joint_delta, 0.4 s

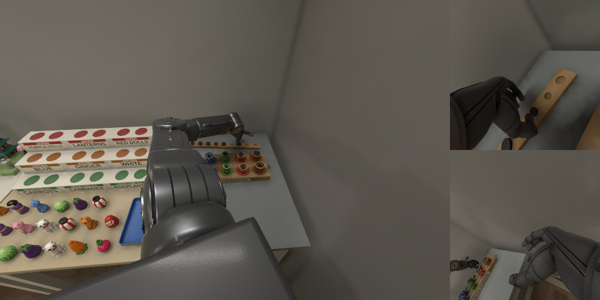R joints -5 50 -47 137 15 -18 111, 309 -3 148, -8 99 -14, 97 4 -25, 55, tips 12 6 104, 20 73 106, 6 73 105, -9 34 55, -18 32 50. L joints -16 71 3 72 46 -45 51, 391 686 35, 0 0 -100, -59 -81 0, 16, tips 14 -19 90, 14 -59 91, 5 -37 62, -8 -34 55, -18 -33 50. Torso joints 752. Base. Head 69 44. Camera 81 78 626, 26 67 -69, 93 -36 0

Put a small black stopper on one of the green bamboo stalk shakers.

R501500499499500501500500t500500500i500500500m500499500r500500499l500500500 L518491485490490505497499t500500500i500500500m500500500r500500499l500500499 B500500500
